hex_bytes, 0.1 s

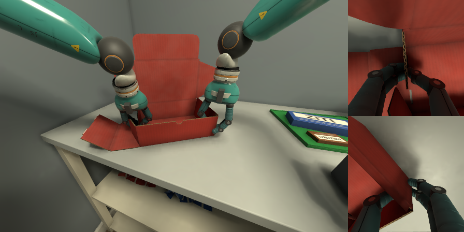R 126 208 320, -5 100 2, 91 6 -41, 10, tips 0 -16 147, 12 11 146, -12 9 147. L -124 223 358, -1 93 36, 100 -1 5, 0, tips 0 7 144, 12 -8 145, -12 -5 145. Base. Head 0 28. Camera 1066, 0 47 88, 100 0 0

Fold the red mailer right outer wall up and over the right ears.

802801808800800800FFD800800800800800800800800800800800800800800800FEE800800800800800800800800800800800800800800
